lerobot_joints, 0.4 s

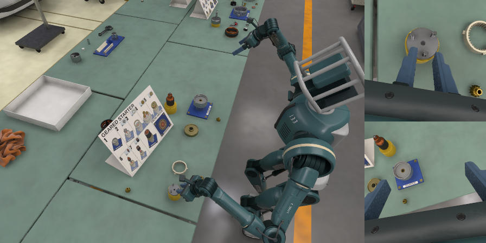R joints 80 73 -30 119 -102 108 43, 422 -384 425, 66 -10 -74, -16 -99 -1, 110. L joints 15 50 -7 107 -127 71 3, 524 357 102, 61 -17 -78, -26 -97 1, 24. Torso joints 386. Base. Camera 366 843 1171, 19 -63 -75, -96 -29 0
{"right_j1.pos": 80.2, "right_j2.pos": 73.0, "right_j3.pos": -29.8, "right_j4.pos": 118.6, "right_j5.pos": -102.3, "right_j6.pos": 108.3, "right_j7.pos": 43.0, "right_grip.pos": 100, "left_j1.pos": 15.0, "left_j2.pos": 49.8, "left_j3.pos": -6.5, "left_j4.pos": 106.5, "left_j5.pos": -127.1, "left_j6.pos": 71.1, "left_j7.pos": 2.8, "left_grip.pos": 22, "t1.pos": 386.2, "forward.pos": 0.0, "left.pos": 0.0, "turn_left.pos": 0.0}

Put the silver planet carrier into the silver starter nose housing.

{"right_j1.pos": 80.2, "right_j2.pos": 73.0, "right_j3.pos": -29.8, "right_j4.pos": 118.6, "right_j5.pos": -102.2, "right_j6.pos": 108.2, "right_j7.pos": 43.0, "right_grip.pos": 100, "left_j1.pos": 16.4, "left_j2.pos": 47.2, "left_j3.pos": -9.5, "left_j4.pos": 102.6, "left_j5.pos": -129.6, "left_j6.pos": 68.4, "left_j7.pos": 1.4, "left_grip.pos": 22, "t1.pos": 386.2, "forward.pos": 0.0, "left.pos": 0.0, "turn_left.pos": 0.0}
